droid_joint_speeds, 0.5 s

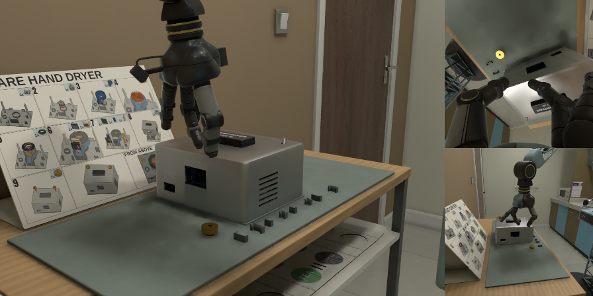R joints -3 27 15 110 -19 51 49, 640 117 158, -3 -16 -99, 95 -32 2, 37, tips 0 -32 176, 30 124 157, 0 29 178, -30 124 157. Torso joints 521. Camera 14 625 339, 73 -64 -24, -66 -75 -1

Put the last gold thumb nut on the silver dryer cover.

[-0.17, 0.06, 0.04, 0.18, -0.21, -0.17, -0.07, 0.75, 0.000, 0.000, 0.000, 0.000, 0.000, 0.000, 0.000, 0.000, 0.000, 0.000, 0.000, 0.000, 0.000]
